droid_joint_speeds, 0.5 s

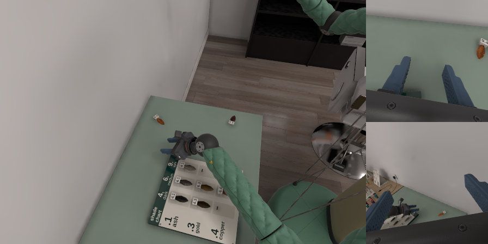R joints 24 53 6 113 -75 55 -22, 751 -421 579, 62 78 -9, 76 -63 -14, 110. L joints 27 31 -42 100 7 -51 -139, 876 164 83, 82 -14 -56, -17 -99 -1, 50. Torso joints 821. Base. Camera 647 667 916, 19 -60 -78, -96 -29 -1

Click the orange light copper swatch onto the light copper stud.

[0.00, 0.00, 0.00, 0.01, 0.00, 0.00, 0.01, 0.00, 0.24, -0.27, -0.17, -0.31, 0.09, 0.12, -0.17, 0.55, -0.001, 0.000, 0.000, 0.000]
